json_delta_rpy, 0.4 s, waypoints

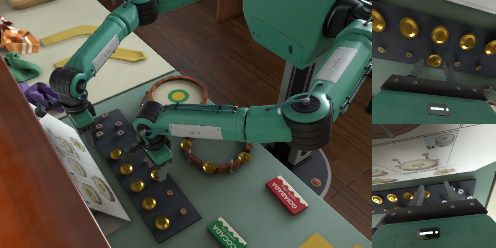R 800 -103 92, 0 1 -100, -1 -100 -1, 52. L 675 94 45, 0 -1 -100, -1 -100 1, 52. Base. Camera 967 675 877, -40 -58 -71, -82 58 -1

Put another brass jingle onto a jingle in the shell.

{"right": {"position": {"x": 0.2, "y": -0.1, "z": -0.2}}, "left": {"position": {"x": -0.3, "y": 0.1, "z": -17.7}, "rotation": {"roll": 0.0, "pitch": 0.3, "yaw": 0.0}, "grip": 0.33}, "base": {"forward": 0.0, "left": -0.1, "turn_left": 0.0}}
